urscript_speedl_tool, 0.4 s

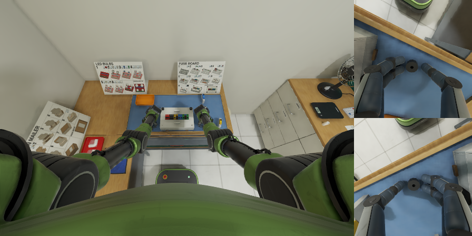R 232 998 425, 0 100 0, -94 0 33, 34, tips 0 -26 145, 12 25 147, -12 25 146. L -223 997 419, 0 100 0, -93 0 -36, 34, tips 0 26 146, 12 -25 147, -12 -25 146. Base. Head 0 63. Camera 1027, 0 89 45, 100 0 0

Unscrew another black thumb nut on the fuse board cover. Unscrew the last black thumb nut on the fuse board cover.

speedl(in_tool([0.004, 0.014, -0.163, -0.01, -0.01, 0.36]), a=5) # right
rq_move(182) # right
set_thumb([0.000, -0.003, 0.000]) # right
set_index([0.000, 0.000, 0.000]) # right
set_middle([0.000, 0.000, 0.000]) # right
speedl(in_tool([0.003, -0.019, -0.170, 0.01, 0.01, 0.49]), a=5) # left
rq_move(182) # left
set_thumb([0.000, 0.003, 0.000]) # left
set_index([0.000, -0.003, 0.000]) # left
set_middle([0.000, -0.002, 0.003]) # left
set_base([0.000, 0.000, 0.000])
set_head([0.00, 0.00])
